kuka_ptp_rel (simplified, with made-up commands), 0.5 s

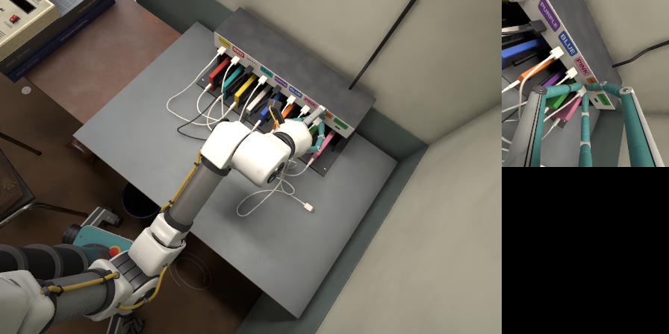R joints 6 12 22 111 4 -66 64, 588 -560 157, 75 -34 -57, -8 -90 43, 13, tips 0 -14 199, 9 5 198, -13 7 200. Torso joints 464. Base. Camera 180 -464 841, 32 3 -95, 33 -94 8

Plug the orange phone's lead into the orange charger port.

PTP_REL {A1 -0.18, A2 -0.20, A3 -0.33, A4 -0.02, A5 -0.99, A6 0.61, A7 -0.13}
GRIP(0.0)
SET_middle({middle_x 2.1, middle_y 0.2, middle_z -0.4})
